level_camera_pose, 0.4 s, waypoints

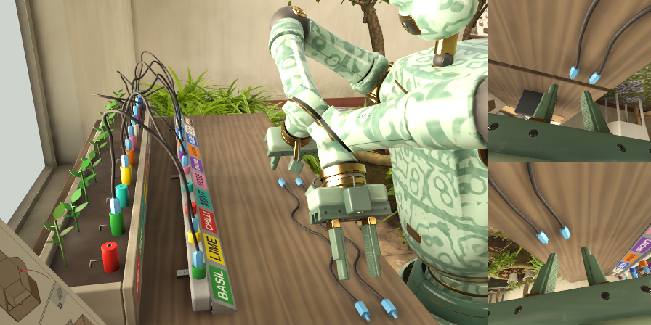R 95 371 921, -12 78 62, -98 -1 -18, 36. L 168 373 514, 10 78 -62, 98 2 19, 36. Base. Camera 437, 0 37 93, 100 -1 0
R524593480488578562402499482036 L542593379510578438598502519036 B500500500

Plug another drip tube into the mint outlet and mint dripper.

R524595481488577563402500481036 L543595378511577437598501518036
